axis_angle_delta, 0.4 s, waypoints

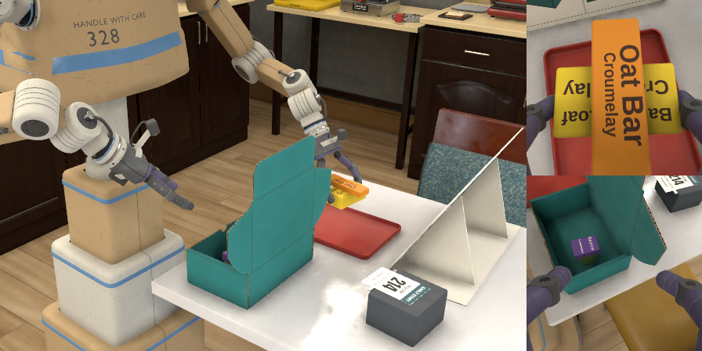R 430 -174 272, 31 67 -67, 91 -42 0, 71, tips 0 -44 146, 0 43 146. L 483 330 111, 61 -7 -79, -13 -99 -1, 89, tips 0 55 146, 0 -51 147. Base. Camera 1237 -926 816, -57 71 -42, 77 63 2

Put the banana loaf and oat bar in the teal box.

right position: 0.0 0.0 0.0; rotation: -0.73 -0.24 -0.64 0.1; gripper: 7.1; index: 0.0 0.1 0.0
left position: -7.1 -3.9 2.3; rotation: -0.01 0.03 -1.00 14.5; gripper: 7.5; thumb: 0.0 -1.3 0.0; index: 0.0 2.1 -0.1
base: 0.0 -0.1 0.0
